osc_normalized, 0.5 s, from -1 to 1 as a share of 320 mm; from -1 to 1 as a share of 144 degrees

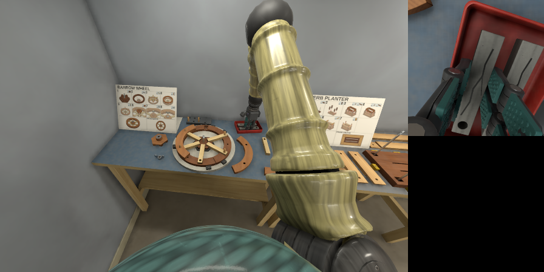R 702 -634 10, 0 0 -100, 93 -36 0, 23. Base. Head -24 43. Camera 126 -35 645, 67 -30 -68, -41 -91 0

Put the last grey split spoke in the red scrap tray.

[-0.001, -0.002, 0.000, 0.000, 0.000, 0.000, 0.32, 0.000, 0.000, 0.000, 0.000, 0.000]
